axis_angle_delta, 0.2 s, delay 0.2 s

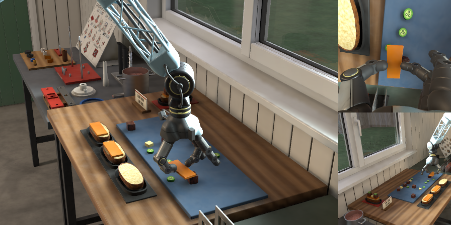R 754 -240 65, 3 0 -100, 100 5 3, 30, tips 0 -29 158, 30 96 175, 0 24 160, -30 107 171. Base. Camera 126 -1288 800, 44 79 -42, 87 -49 0

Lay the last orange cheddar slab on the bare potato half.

position: -9.4 6.1 0.2; rotation: 0.05 0.12 -0.99 5.4; gripper: 1.5; thumb: 0.0 0.3 -0.2; index: 0.0 -0.2 0.1; middle: 0.0 -0.6 -0.3; ring: 0.0 0.2 -0.1
base: 0.0 0.0 0.0
